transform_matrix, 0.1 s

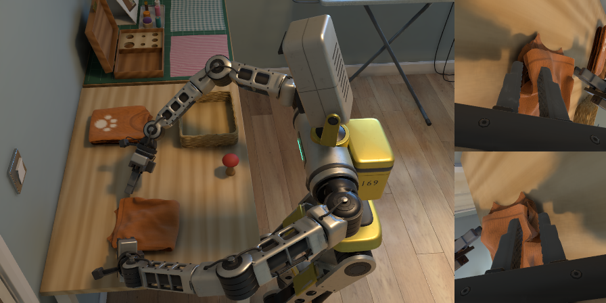R 622 -116 42, 43 66 -62, -7 -66 -75, 20. L 633 109 45, 33 -75 -58, -7 -63 77, 19. Base. Camera 381 918 1271, -5 -69 -72, -100 7 0
right matrix: 0.901 -0.074 0.428 0.622 -0.366 -0.661 0.655 -0.116 0.235 -0.747 -0.622 0.042; gripper: 0.020
left matrix: 0.942 -0.074 0.327 0.633 0.209 -0.633 -0.745 0.109 0.262 0.770 -0.581 0.045; gripper: 0.019
base: 0.000 0.000 0.000

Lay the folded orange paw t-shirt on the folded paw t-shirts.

right matrix: 0.901 -0.077 0.426 0.621 -0.352 -0.702 0.619 -0.118 0.252 -0.708 -0.660 0.046; gripper: 0.024
left matrix: 0.941 -0.077 0.329 0.632 0.192 -0.679 -0.708 0.111 0.278 0.730 -0.625 0.049; gripper: 0.024
